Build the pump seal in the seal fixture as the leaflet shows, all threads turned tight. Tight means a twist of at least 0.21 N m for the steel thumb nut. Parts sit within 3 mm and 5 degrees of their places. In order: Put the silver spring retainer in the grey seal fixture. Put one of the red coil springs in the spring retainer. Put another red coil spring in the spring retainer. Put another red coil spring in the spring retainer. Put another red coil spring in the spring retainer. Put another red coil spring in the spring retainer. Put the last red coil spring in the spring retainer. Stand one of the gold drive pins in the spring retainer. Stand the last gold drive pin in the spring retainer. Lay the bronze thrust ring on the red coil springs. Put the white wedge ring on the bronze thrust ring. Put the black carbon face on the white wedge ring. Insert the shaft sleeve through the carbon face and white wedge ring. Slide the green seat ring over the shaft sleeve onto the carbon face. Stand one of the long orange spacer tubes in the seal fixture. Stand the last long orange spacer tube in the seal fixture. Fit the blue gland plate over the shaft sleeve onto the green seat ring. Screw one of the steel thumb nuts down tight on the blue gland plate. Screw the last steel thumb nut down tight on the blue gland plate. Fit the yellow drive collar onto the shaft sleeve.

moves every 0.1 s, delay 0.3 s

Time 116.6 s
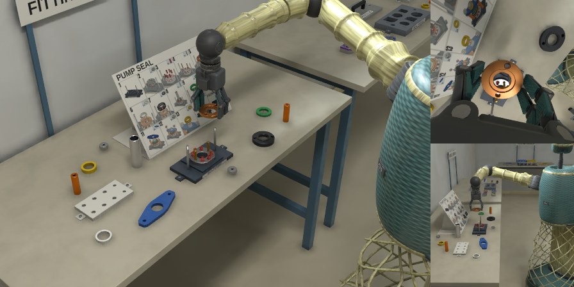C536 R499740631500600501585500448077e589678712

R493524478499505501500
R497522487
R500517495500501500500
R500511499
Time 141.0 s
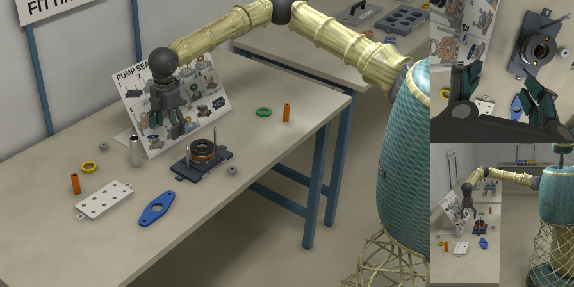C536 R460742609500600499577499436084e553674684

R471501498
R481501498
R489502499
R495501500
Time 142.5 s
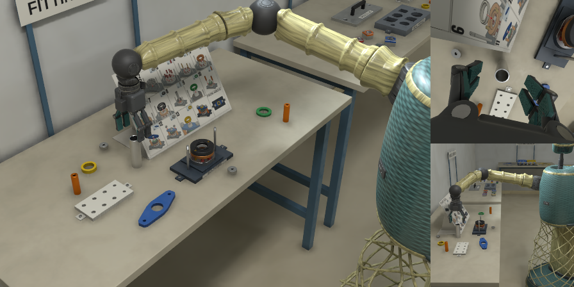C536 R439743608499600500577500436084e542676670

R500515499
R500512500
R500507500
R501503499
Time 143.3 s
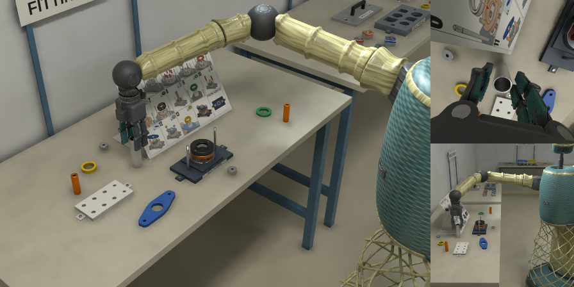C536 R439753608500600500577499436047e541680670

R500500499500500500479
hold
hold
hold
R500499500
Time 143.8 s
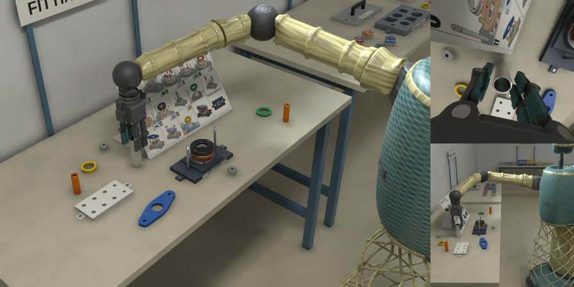C536 R439753608500600500577499436032e541680670

R500499500501500500491
hold
hold
R501492499
R503484500
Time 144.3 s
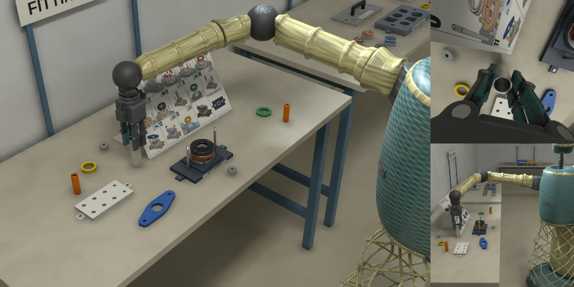C536 R439753608501600500577499436032e541680670

R511475500
R522468500
R535468501
R545473502499500500500
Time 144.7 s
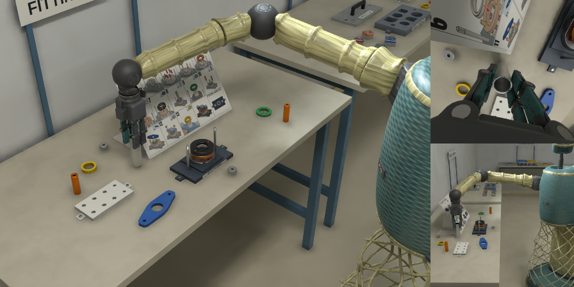C536 R440749608501600501577500436032e543677672

R550478503
R552482503e530495530
R553484502
R552486503
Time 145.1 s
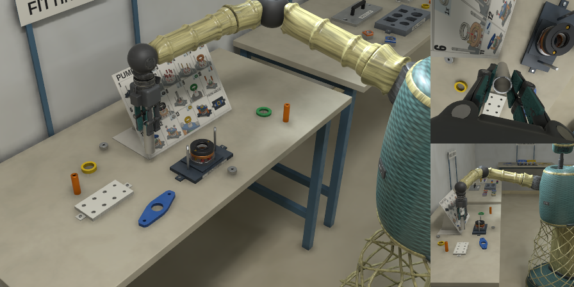C536 R457737609499600500577501436032e554671684

R549489503
R543493502
R533498501
R523502500
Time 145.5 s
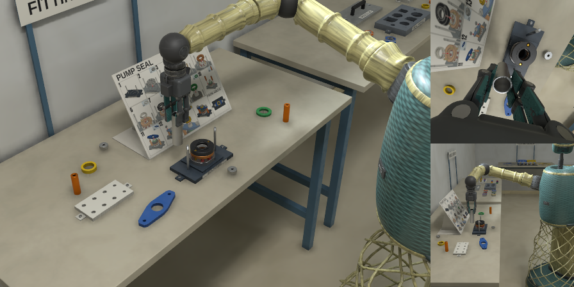C536 R479731611499600500577501436032e567669696

R513506499e506506506
R505508499
hold
hold
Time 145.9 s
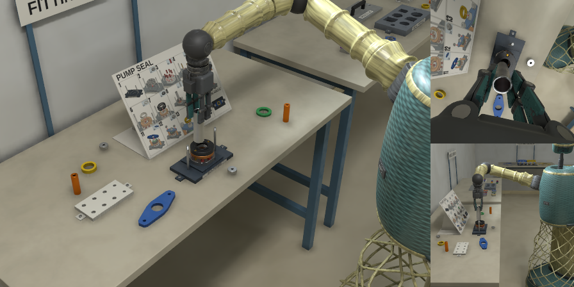C536 R492730612500600500577500436032e573669700

hold
R500499499
hold
hold
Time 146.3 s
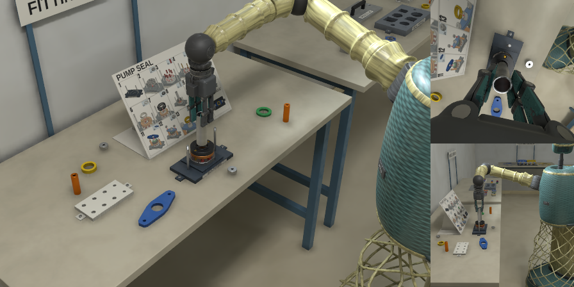C536 R493733612500600500577500436032e573671701

hold
hold
R500499499
hold
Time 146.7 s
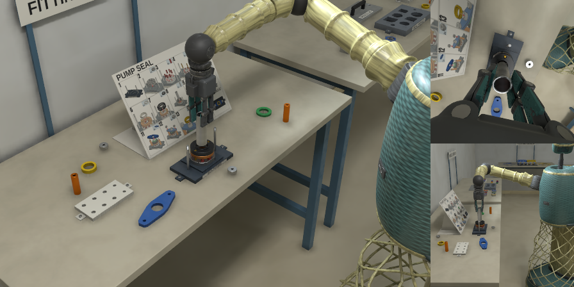C536 R493733611500600500577500436032e573671701

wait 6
R501501500
R501502500500501500500
R501503499
R500502499
R500502499
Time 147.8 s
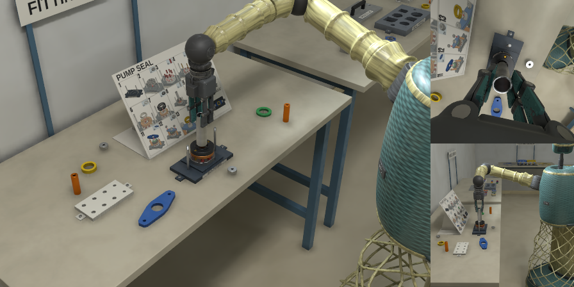C536 R493734612500600500577500436032e573672701

R500503499
R500503500
R500502500
hold
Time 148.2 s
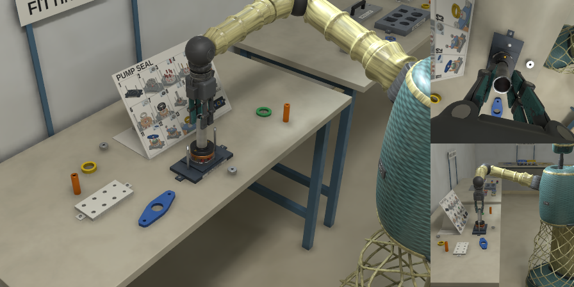C536 R493735611500600500577499436032e573672701

R501499499
hold
hold
hold
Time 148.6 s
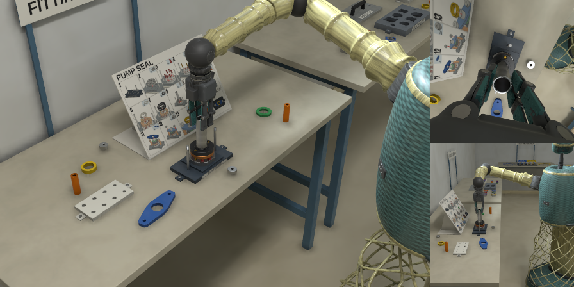C536 R493736612500600500577499436032e573672701

R500502499
R500506499
R500510500
R500514500
R500517499
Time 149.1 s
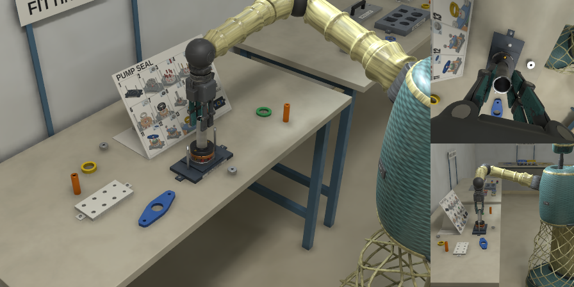C536 R493738611500600500577500436032e573673701

R500519499
R500517499
R500514499
R501510499
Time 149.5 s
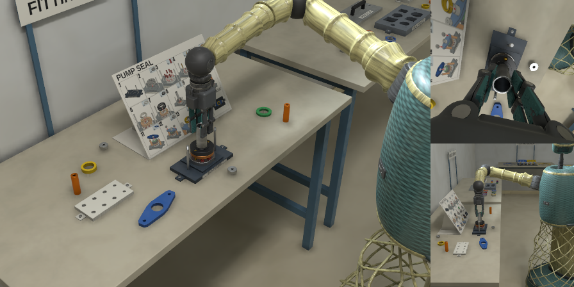C536 R493745612500600500577499436032e572675701

R501507499
R500504500e499505500
R500502500
hold
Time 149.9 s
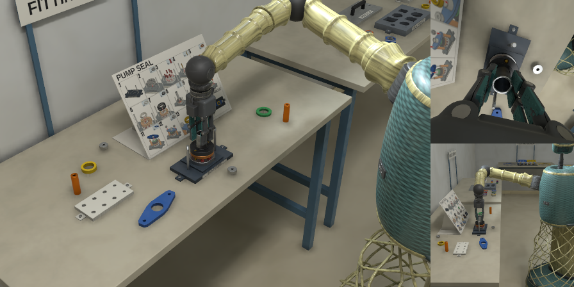C536 R493751611500600500577499436032e571677701

hold
R500500499500500500510
R500500499500500500509
hold
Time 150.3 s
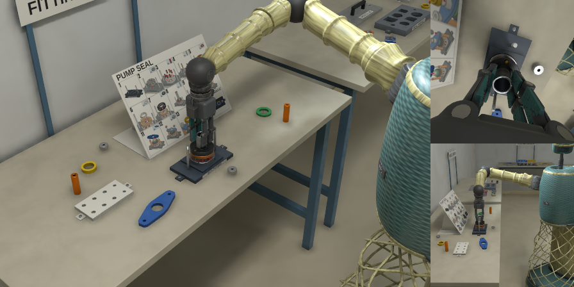C536 R493752611500600500577499436032e571678701

hold
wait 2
R500493499500500500529
R501485500
R502477501
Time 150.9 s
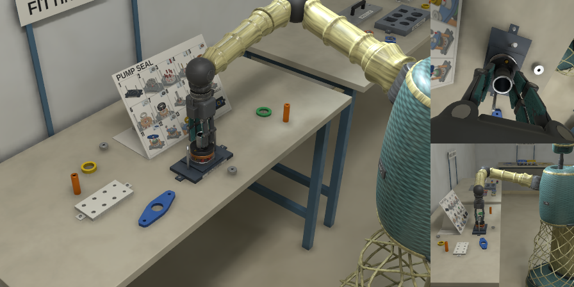C536 R493752611500600499577499436041e571678701

R504473504
R510478513
R518487524
R525497534
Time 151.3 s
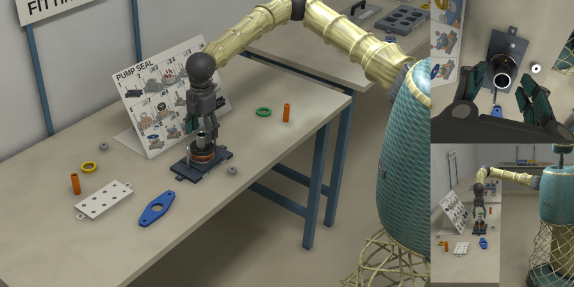C536 R493744612500600499577499436070e573675702

R530505540e543515527
R531511542e546521527
R531514542
R531517542
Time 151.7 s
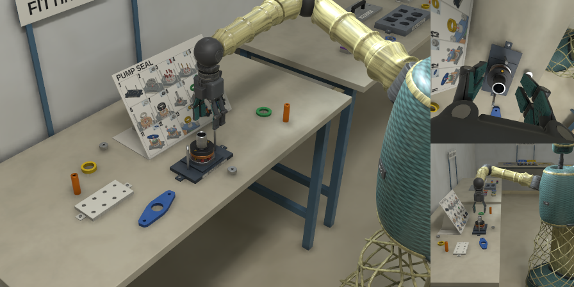C536 R500740622500600499577500436070e584676708

R531517541
R531518541
R530519540
R530519540
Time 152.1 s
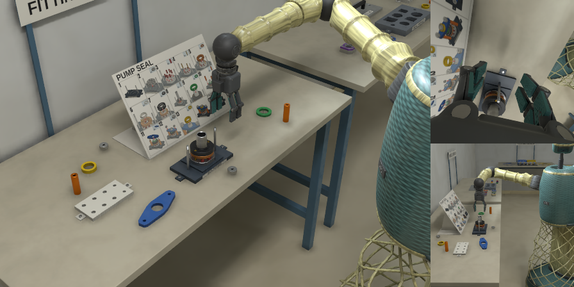C536 R515747643500600499577500436070e610687721

R530519540
R531519540
R530518540
R528518538
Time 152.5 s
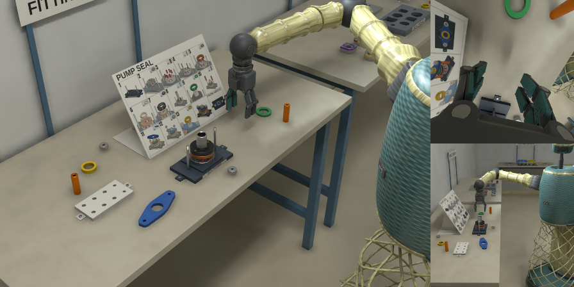C536 R528756661500600499577499436070e633697727

R526517535501500500500
R522515528
R516511521
R510508514
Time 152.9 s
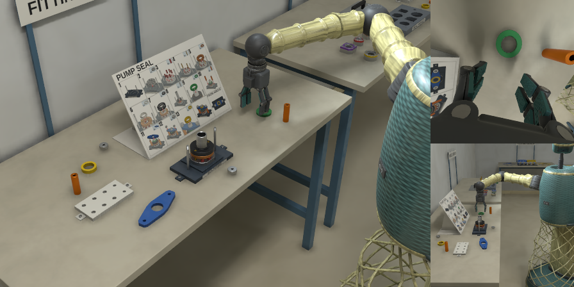C536 R540763677500600499577499436070e649704727

R506505508
R503502502
hold
hold
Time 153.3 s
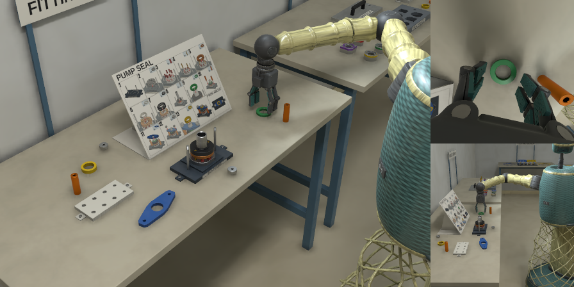C536 R547769688500600499577500436070e662709726

hold
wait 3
R500503500
R500507500
R500510499
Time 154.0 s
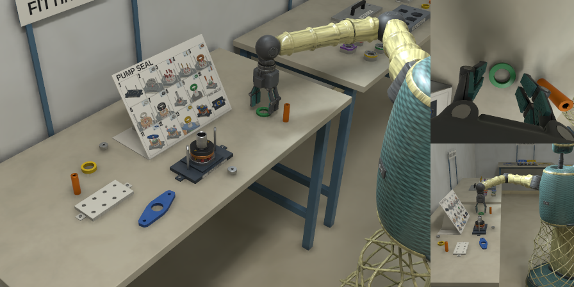C536 R548769688500600500577500436070e662709726

R500510499
R500507500
R500504500
R500501499
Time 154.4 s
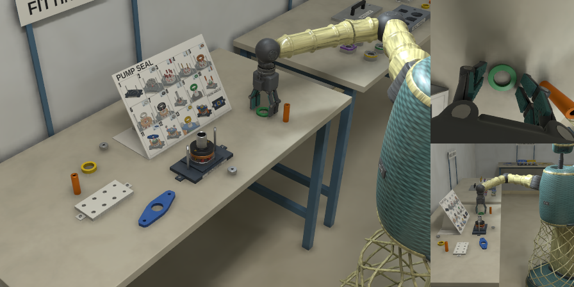C536 R548773688500600500577500436070e662709726

hold
hold
hold
hold
R500499499500500500480
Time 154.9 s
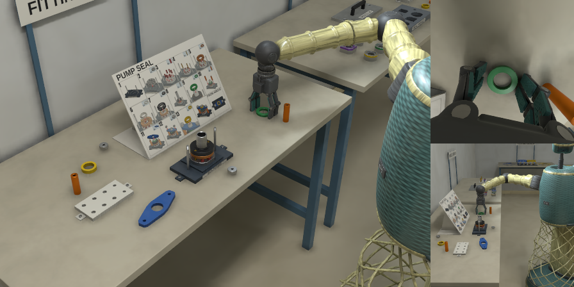C536 R548774688500600500577500436070e662709726

hold
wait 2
R500500500
R500500500500500500492
hold
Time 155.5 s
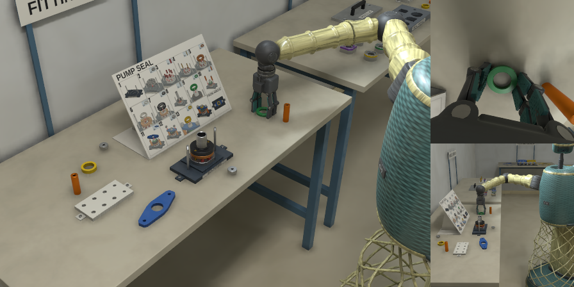C536 R548774688500600499577500436056e662709726

hold
R499495497
R496489494
R489483485
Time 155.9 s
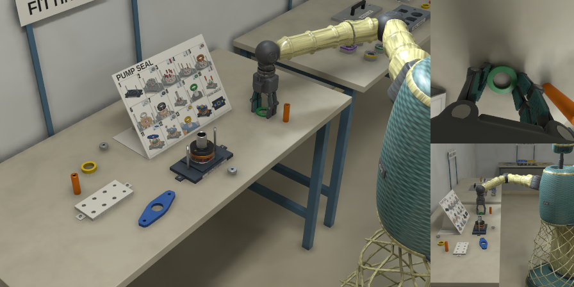C536 R548774688500600500577500436056e662709726

R483478475
R477477468
R473478463
R472479460
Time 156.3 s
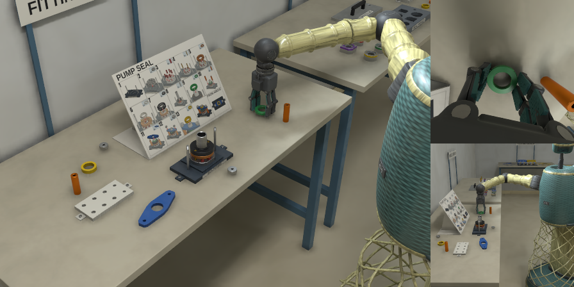C536 R545769684500600499577500436056e655706727

R472480461
R472480461
R471480461e452480493
R471481461e453482491
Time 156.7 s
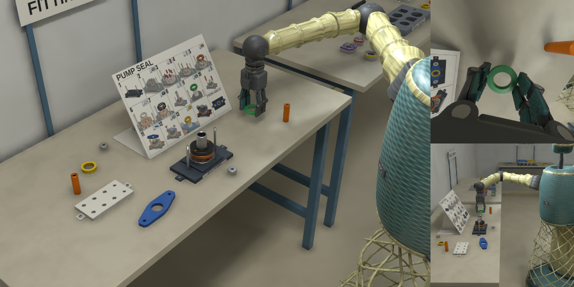C536 R533759668500600500577500436056e635697727

R472481461e453482488
R472481460
R472482460
R472482461
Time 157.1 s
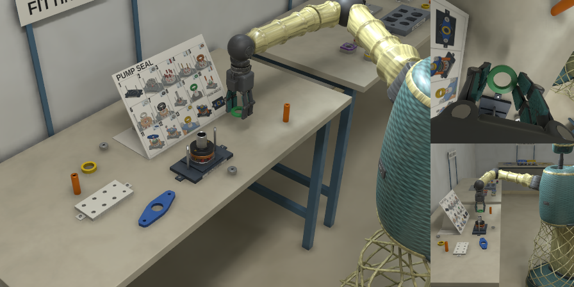C536 R521751651500600500577500436056e613689722

R471483461
R471485460
R472487460e458487476
R475491465
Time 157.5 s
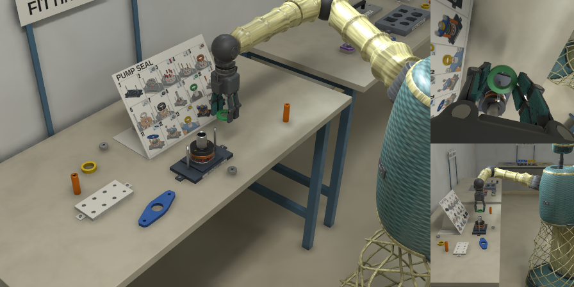C536 R508743633501600500577500436056e593679714

R478497471
R484504478
R490510485
R496511493
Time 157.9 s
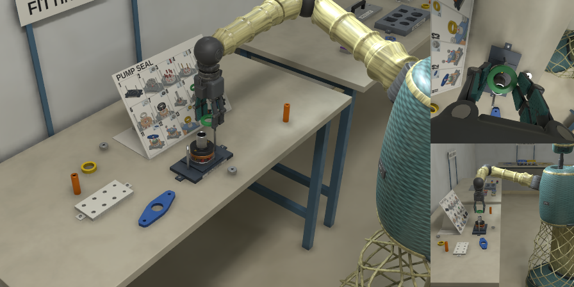C536 R496739617501600500577500436056e576674703

R499508499
R501504500
hold
hold
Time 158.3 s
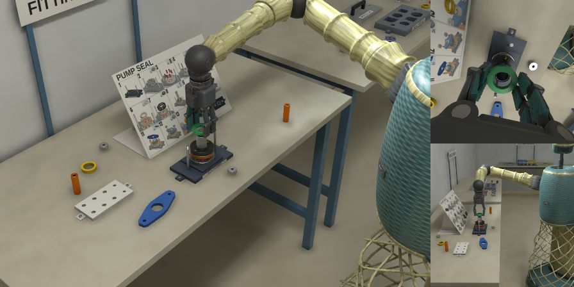C536 R492742611500600500577500436056e572674701

hold
hold
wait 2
R500499500
hold
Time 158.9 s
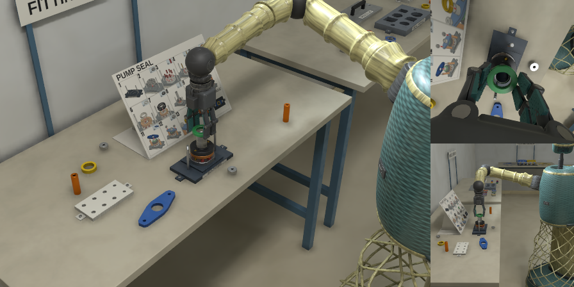C536 R492743612500600500577500436056e572674701

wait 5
R501501499
R501503499
R501504499500499500500
R500504499
R500504499
R500503499
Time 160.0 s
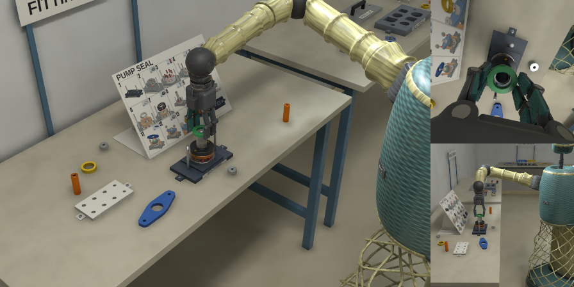C536 R493744612500600500577500436056e572675701

R500503499
R500503499
R501503499
hold
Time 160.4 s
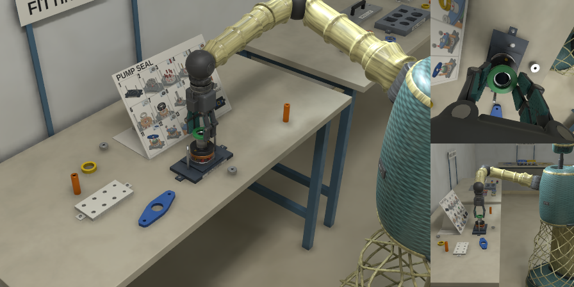C536 R493746611500600500577500437056e572675701

hold
R500499500
hold
R500501499
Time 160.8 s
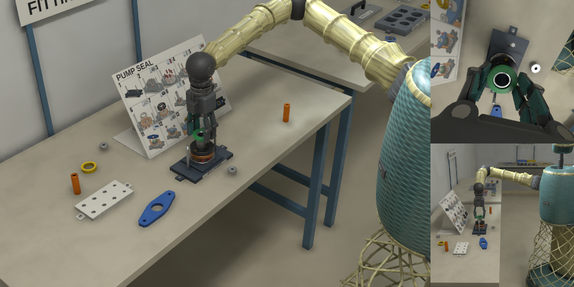C536 R493747611500600500577500437056e572676701

R500505499
R500511500
R500515500
R500515499
R500512499
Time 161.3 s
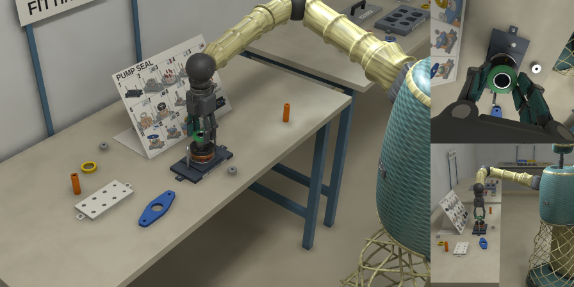C536 R493749611500600500577500437056e572676701

R501508499
R501504499
R500502500
hold
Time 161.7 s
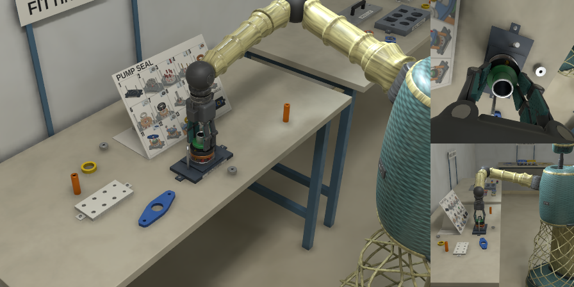C536 R493755611500600500577500437056e571678701

hold
R500500499501500500510
R500500499501500500508
R500500499500500500500
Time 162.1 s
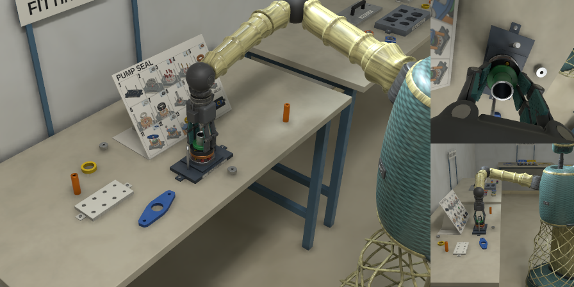C536 R493756611500600500577500437056e571678701

hold
hold
hold
R500493499
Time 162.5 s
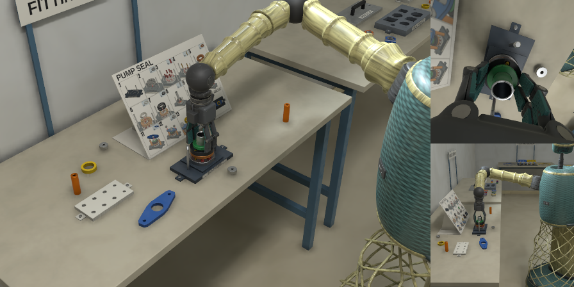C536 R493756611500600500577500437064e571678700

R501486500e503499502
R505477503
R510472507
R520473516
R529479523
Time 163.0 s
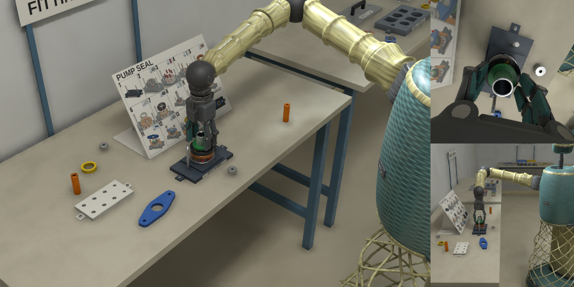C536 R493752612500600500577500437064e572677701

R536487530
R538495532
R540501533
R541504533
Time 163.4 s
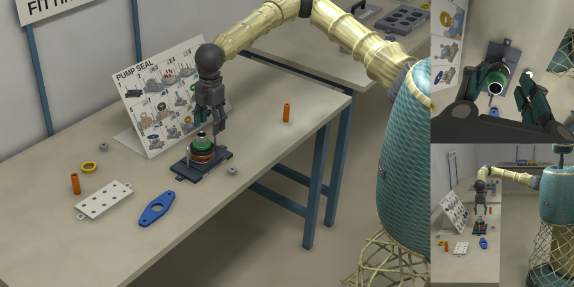C536 R503741620499600500577500437064e586677710

R541506533
R540508534
R540509533
R540509533
